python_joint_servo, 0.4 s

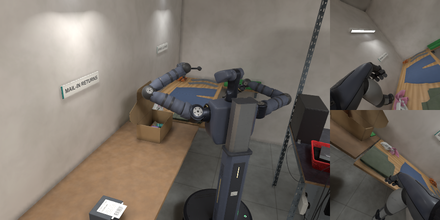R joints 93 70 -79 114 103 -64 -10, 484 -232 970, 1 2 -100, 58 81 2, 96, tips 15 -11 124, 21 103 125, 4 104 125, -13 105 122, -28 102 104. L joints 138 64 -86 127 73 -74 61, 472 205 1250, 60 -9 -79, -79 11 -61, 50, tips 15 -14 125, 21 -79 126, 4 -80 125, -12 -80 122, -27 -82 109. Torso joints 590. Base. Camera -1257 724 1742, 89 -20 -41, -20 -98 3
right.servo_j([1.619, 1.222, -1.383, 1.994, 1.795, -1.120, -0.177])
right.gripper.move(0.096)
right.move_thumb(0.015, -0.011, 0.124)
right.move_index(0.021, 0.103, 0.125)
right.move_middle(0.004, 0.104, 0.125)
right.move_ring(-0.013, 0.105, 0.122)
right.move_little(-0.028, 0.102, 0.104)
left.servo_j([2.417, 1.123, -1.505, 2.216, 1.266, -1.293, 1.063])
left.gripper.move(0.050)
left.move_thumb(0.015, -0.014, 0.125)
left.move_index(0.021, -0.079, 0.126)
left.move_middle(0.004, -0.080, 0.125)
left.move_ring(-0.012, -0.080, 0.122)
left.move_little(-0.027, -0.082, 0.109)
torso.move(0.590)
base.move(0.000, 0.000, 0.000)

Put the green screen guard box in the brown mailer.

right.servo_j([1.616, 1.211, -1.386, 1.979, 1.795, -1.121, -0.183])
right.move_middle(0.004, 0.105, 0.125)
right.move_little(-0.028, 0.103, 0.103)
left.servo_j([2.408, 1.119, -1.512, 2.206, 1.259, -1.285, 1.060])
left.move_middle(0.004, -0.079, 0.125)
base.move(0.011, 0.000, 0.000)
